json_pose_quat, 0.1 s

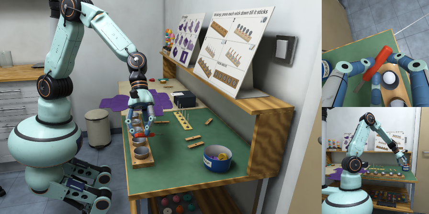R 327 -423 149, -1 -58 -82, -65 63 -43, 29, tips 0 -9 146, 23 18 148, -24 16 148. Base. Camera 249 -1064 503, 19 91 -38, 98 -21 -1
{"arm": {"position": [0.327, -0.423, 0.149], "rotation": [0.109, 0.328, -0.895, 0.283], "gripper": 0.029, "thumb": [0.000, -0.009, 0.146], "index": [0.023, 0.018, 0.148], "middle": [-0.024, 0.016, 0.148]}, "base": [0.000, 0.000, 0.000]}

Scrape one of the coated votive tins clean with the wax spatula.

{"arm": {"position": [0.326, -0.370, 0.154], "rotation": [0.191, 0.405, -0.816, 0.365], "gripper": 0.014, "thumb": [0.000, 0.008, 0.135], "index": [0.017, 0.002, 0.144], "middle": [-0.018, 0.000, 0.143]}}
